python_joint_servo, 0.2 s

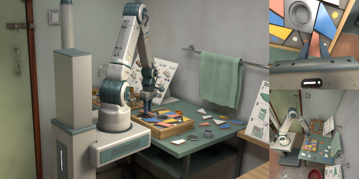R joints -27 27 -6 131 7 22 -89, 409 140 84, 0 0 -100, -97 -25 0, 30. Torso joints 507. Base. Camera -771 -1030 717, 65 70 -29, 74 -67 3
arm.servo_j([-0.473, 0.478, -0.103, 2.278, 0.118, 0.386, -1.553])
arm.gripper.move(0.030)
torso.move(0.507)
base.move(0.000, 0.000, 0.000)

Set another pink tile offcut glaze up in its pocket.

arm.servo_j([-0.467, 0.488, -0.092, 2.280, 0.117, 0.375, -1.565])
arm.gripper.move(0.027)
